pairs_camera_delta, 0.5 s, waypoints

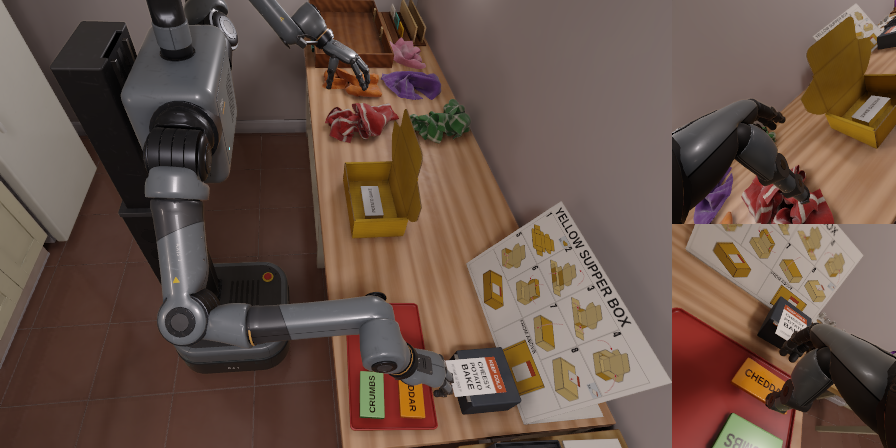R 173 324 829, -5 62 78, 100 6 2, 62, tips 17 8 123, 27 86 125, 6 86 124, -16 86 121. L 34 -441 1235, 12 76 64, -96 -9 28, 96, tips 17 12 122, 29 -106 123, 6 -107 125, -18 -107 121. Base. Camera 1743, 6 -62 -78

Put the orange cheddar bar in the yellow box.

R: position x=-3 y=+37 z=+55 rotation rx=-0.4 ry=+2.0 rz=-1.7 thumb thumb_x=+0 thumb_y=+0 thumb_z=+0 index index_x=+0 index_y=+0 index_z=+0 ring ring_x=+0 ring_y=+0 ring_z=+0 | L: position x=+0 y=+0 z=+0 thumb thumb_x=+0 thumb_y=+0 thumb_z=+0 index index_x=+0 index_y=+0 index_z=+1 ring ring_x=+0 ring_y=+0 ring_z=+0 | base forward=+0 left=+0 turn_left=+0.0
